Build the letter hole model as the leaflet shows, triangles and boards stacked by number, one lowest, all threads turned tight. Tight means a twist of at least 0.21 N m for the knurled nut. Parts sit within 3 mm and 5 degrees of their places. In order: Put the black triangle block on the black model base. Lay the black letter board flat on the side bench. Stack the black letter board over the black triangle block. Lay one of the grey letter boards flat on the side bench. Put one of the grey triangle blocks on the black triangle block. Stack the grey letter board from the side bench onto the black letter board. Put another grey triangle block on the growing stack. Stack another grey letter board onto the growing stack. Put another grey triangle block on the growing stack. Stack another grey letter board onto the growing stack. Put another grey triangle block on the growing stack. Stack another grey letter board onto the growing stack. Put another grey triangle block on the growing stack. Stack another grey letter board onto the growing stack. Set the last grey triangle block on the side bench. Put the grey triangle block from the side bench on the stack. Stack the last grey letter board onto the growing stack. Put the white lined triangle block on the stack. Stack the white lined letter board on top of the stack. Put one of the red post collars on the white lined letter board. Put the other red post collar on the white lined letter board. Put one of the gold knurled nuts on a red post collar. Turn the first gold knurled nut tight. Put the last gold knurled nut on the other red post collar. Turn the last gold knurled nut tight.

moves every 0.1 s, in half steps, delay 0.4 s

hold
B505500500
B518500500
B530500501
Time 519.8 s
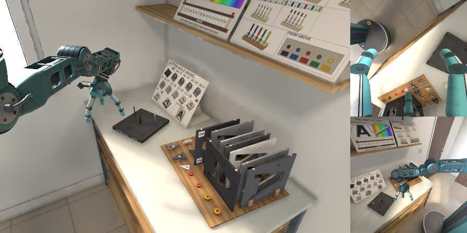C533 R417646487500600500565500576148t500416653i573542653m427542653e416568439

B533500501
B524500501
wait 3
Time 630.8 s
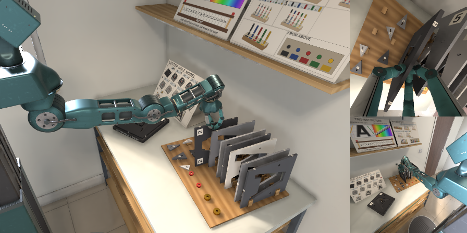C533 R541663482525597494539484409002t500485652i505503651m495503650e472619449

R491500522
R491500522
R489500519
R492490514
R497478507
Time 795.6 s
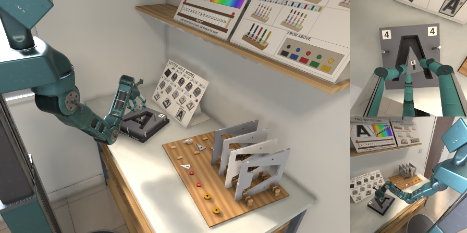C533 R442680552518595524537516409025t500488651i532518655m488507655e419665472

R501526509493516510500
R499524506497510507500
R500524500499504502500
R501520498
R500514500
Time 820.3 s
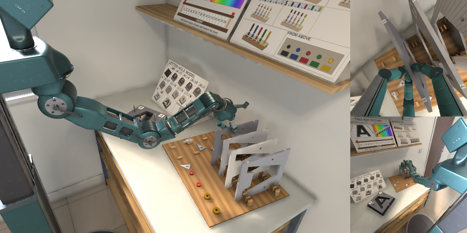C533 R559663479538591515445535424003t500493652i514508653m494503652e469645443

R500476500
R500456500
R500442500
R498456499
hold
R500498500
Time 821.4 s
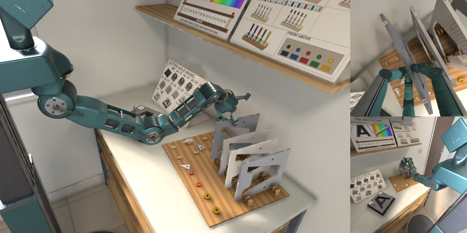C533 R559653479538591515445535424001t500495652i513508652m495503651e472640443

R476478520510496513500
R470488524513494516500
R468490525513492516500
R466496525515492517500
R462504527516492518500
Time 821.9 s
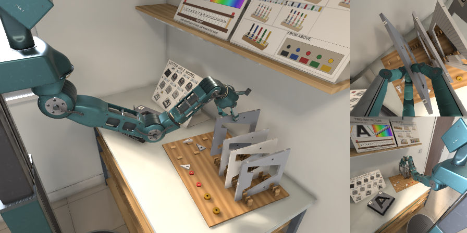C533 R557647480535592517445535424001t500495652i513508652m495503651e474637444

R462510527516492518500
R462512529516490518500
R462512527518490519500
R460512527520490519500
R460512527519490517500
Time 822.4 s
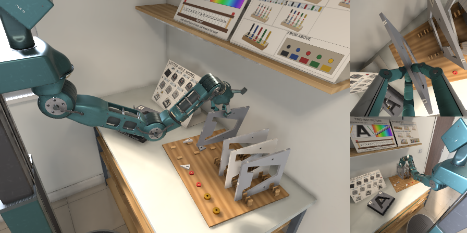C533 R548646487520593529444535425001t500495652i513508652m495503651e474636444

R460510527519490517500
R460510527519490517500
R460510527521490518500
R460510527522490516500
R460510527520490515500
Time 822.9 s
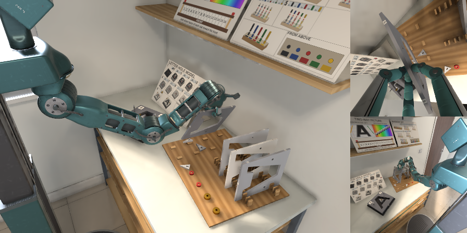C533 R536649495500588547445539426001t500495652i513508652m495503651e472641443

R460508527521490513500
R460508527522490514500
R460508527522490514500
R460508529522490514500
R460508529522490514500
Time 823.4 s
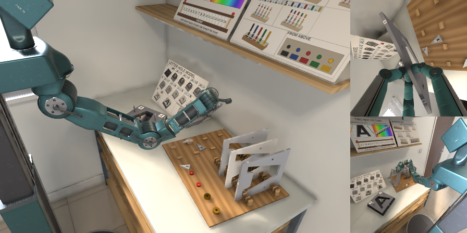C533 R526652502484579560445543428001t500495652i513508652m495503651e469645442

R459506526524490515500
R459506526524492515500
R459508526522492514500
R459510526522492514500
R459514526521494513500i461478464
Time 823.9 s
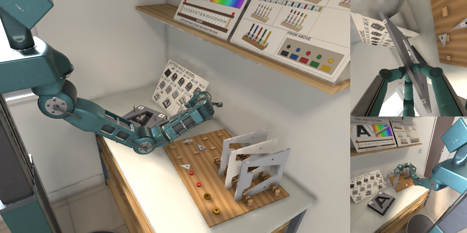C533 R514654510468562572446550433001t500495652i513508652m495503651e464651442

R459514526521494513500
R454516526522494516500
R441526531524494519500
R425538540527496522500
R417546541525498524500
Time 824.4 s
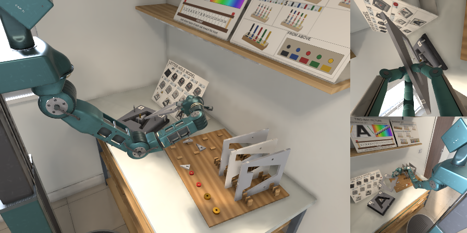C533 R502656518455540580443557440001t500495652i513508652m495503651e455659443

R416548540523498523500
R417550537521502522500
R420552536517504520500
R431550529511506515500
R443544521505506513500
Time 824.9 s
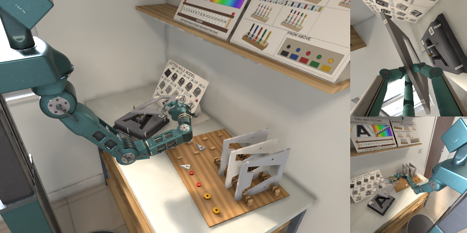C533 R485663526448515584436557449001t500494652i513508652m495503651e443668444

R458536513502504510500
R470526509502504505500
R487514505501502503500
hold
hold
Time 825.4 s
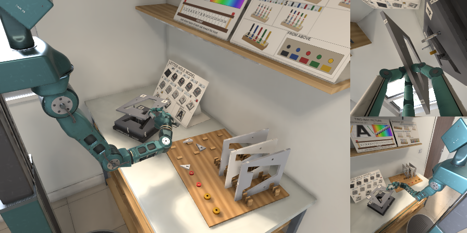C533 R464677535450496587424551459001t500494652i513508652m495503651e425676442

hold
R499506497500496500500
R499514497502494501500
R501516498
R502514501
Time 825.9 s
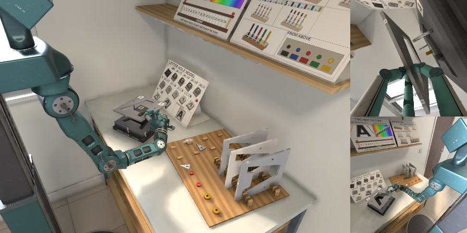C533 R462680536451495587423550460001t500494652i513508652m495503651e424676442

R500514500
R498514499
R498512499
R500512500
R500512500
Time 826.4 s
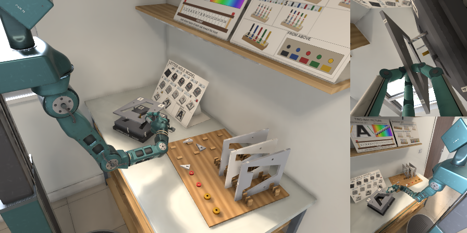C533 R462683536449494586424550458001t500494652i513508652m495503651e426675443

R500512500
R500508500
hold
hold
hold
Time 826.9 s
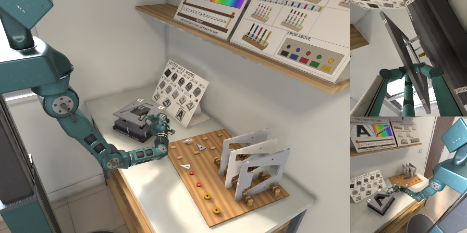C533 R462687536449494586424550458001t500495652i513508652m495503651e427675444

hold
hold
R498500499
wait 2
R498500499
hold
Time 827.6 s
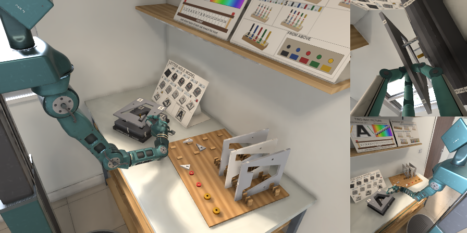C533 R462688536449494586424550458001t500495652i513508652m495503651e428674444

hold
R497498497500502500500
hold
hold
R500498496
